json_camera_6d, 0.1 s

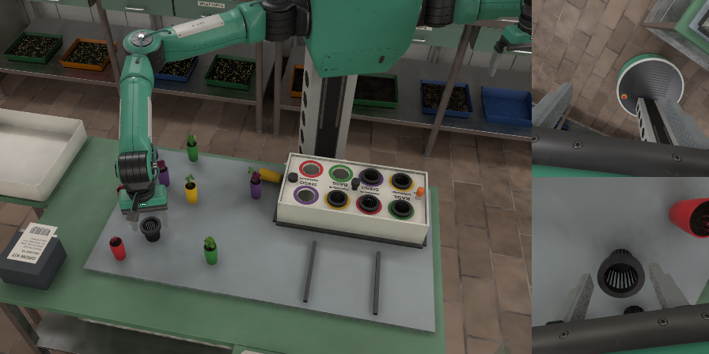R -301 123 1315, 0 69 73, -99 12 -11, 68. L 657 -288 1341, -1 69 73, -99 12 -12, 110. Base. Camera 1110, 1 -69 -73
{"right": {"position": [-0.301, 0.123, 1.315], "rotation": [0.164, 0.717, -0.678, -0.986, 0.119, -0.113], "gripper": 0.068}, "left": {"position": [0.657, -0.288, 1.341], "rotation": [0.166, 0.718, -0.676, -0.986, 0.116, -0.119], "gripper": 0.110}, "base": [0.000, 0.000, 0.000]}

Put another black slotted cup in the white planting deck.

{"right": {"position": [-0.302, 0.123, 1.315], "rotation": [0.164, 0.717, -0.678, -0.986, 0.119, -0.113], "gripper": 0.050}, "left": {"position": [0.657, -0.288, 1.341], "rotation": [0.166, 0.718, -0.676, -0.986, 0.115, -0.121], "gripper": 0.110}, "base": [0.000, 0.000, 0.000]}
